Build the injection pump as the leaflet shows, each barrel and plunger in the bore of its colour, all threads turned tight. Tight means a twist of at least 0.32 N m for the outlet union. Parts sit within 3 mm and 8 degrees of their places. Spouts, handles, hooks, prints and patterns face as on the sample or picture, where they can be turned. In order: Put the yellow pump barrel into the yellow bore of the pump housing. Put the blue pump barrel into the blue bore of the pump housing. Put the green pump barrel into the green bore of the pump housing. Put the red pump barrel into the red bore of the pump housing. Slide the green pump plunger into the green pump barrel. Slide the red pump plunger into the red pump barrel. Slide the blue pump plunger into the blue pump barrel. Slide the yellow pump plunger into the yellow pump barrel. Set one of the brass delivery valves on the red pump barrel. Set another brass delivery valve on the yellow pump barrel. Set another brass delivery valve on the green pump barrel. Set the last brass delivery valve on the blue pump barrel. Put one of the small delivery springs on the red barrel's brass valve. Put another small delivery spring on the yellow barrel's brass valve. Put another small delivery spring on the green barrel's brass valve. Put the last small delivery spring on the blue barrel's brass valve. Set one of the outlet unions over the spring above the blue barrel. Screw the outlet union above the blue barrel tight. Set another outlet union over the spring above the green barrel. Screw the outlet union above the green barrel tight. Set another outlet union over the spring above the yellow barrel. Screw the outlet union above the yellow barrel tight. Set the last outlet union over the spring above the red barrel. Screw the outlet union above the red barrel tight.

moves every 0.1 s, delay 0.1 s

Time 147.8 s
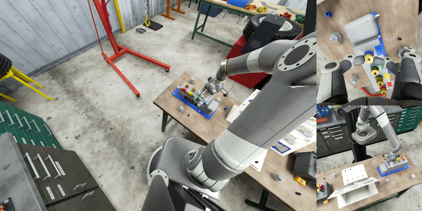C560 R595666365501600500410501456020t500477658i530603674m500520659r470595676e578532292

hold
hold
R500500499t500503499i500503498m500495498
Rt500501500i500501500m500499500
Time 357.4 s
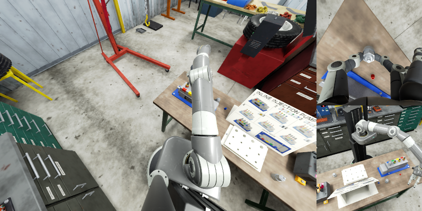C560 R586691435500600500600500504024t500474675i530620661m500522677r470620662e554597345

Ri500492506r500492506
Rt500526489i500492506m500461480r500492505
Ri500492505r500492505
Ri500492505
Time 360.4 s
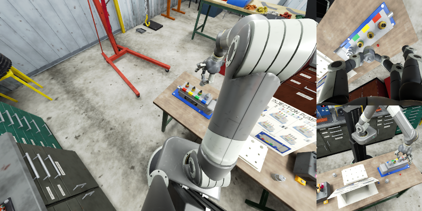C560 R584641382500600502484499599024t500475675i530599675m500522677r470597676e552530297

R499512487498492500500
R500510495
hold
hold
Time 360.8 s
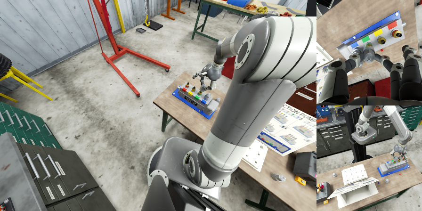C560 R583645374500600500467500594024t500475675i530599675m500522677r470597676e553528293

hold
hold
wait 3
R499503501
R499507502
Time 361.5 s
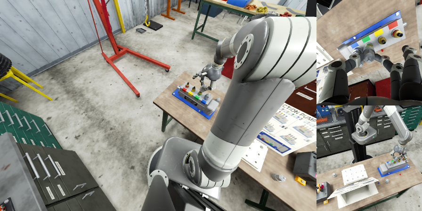C560 R583646374500600500467500594024t500475675i530599675m500522677r470597676e553529294

R500512502
R500514501
R500514500
R500511499
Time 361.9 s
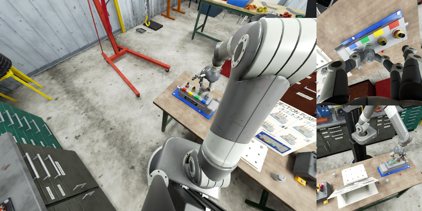C560 R583651375500600500467500594024t500475675i530599675m500522677r470597676e553530296

R501507500
R501504500
hold
hold
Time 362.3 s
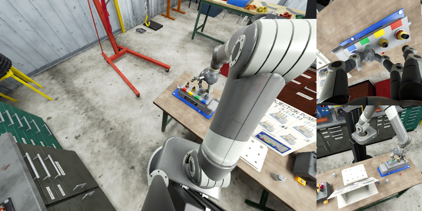C560 R583655375500600500467500594024t500475675i530599675m500522677r470597676e553531298

hold
R500497500
R500496500
R501498500
R501502500
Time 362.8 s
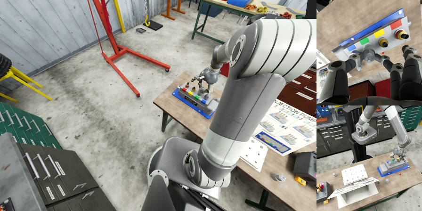C560 R583654375500600500467500594024t500475675i530599675m500522677r470597676e554531298

hold
hold
hold
R499497499
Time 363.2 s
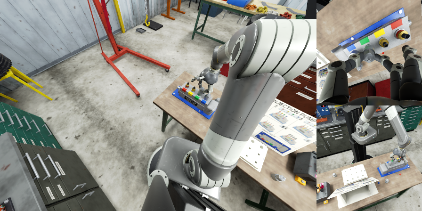C560 R584655375500600500467500594024t500475675i530599675m500522677r470597676e554531298

R498496500
R499498500
R500502500
hold
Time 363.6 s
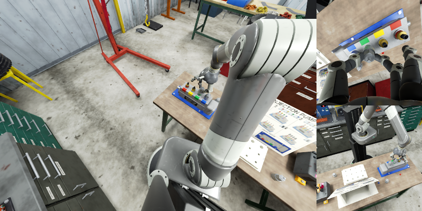C560 R583654375500600500467500594024t500475675i530599675m500522677r470597676e553531298

hold
hold
R500497499
R501496499
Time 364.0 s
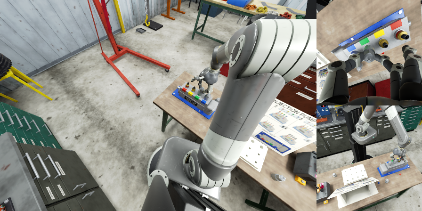C560 R583655375500600500467500594024t500475675i530599675m500522677r470597676e554531298

R501498499
R501502499
hold
hold
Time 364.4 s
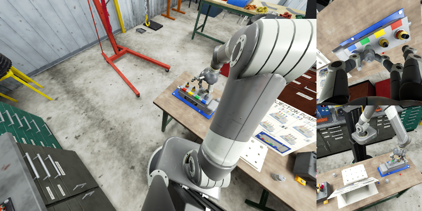C560 R583655375500600500467500594024t500475675i530599675m500522677r470597676e554531298

hold
R500497501
R500496502
R500498501
